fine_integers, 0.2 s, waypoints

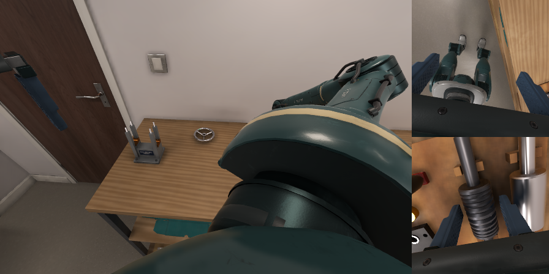R 152 -696 39, 0 -1 -100, 64 -77 1, 53. L 351 -32 445, 0 0 -100, 0 -100 0, 110. Base. Head -54 41. Camera 78 -68 571, 44 -61 -66, -81 -58 0
15184,-69588,3859,29479,10646,26,5262,35084,-3188,44474,31407,6,8,11000,0,0,0,-9470,7217

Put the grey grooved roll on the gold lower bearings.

15164,-69584,3871,29480,10645,24,2362,35086,-3187,44444,31407,8,7,11000,-17,-4,0,-9463,7212
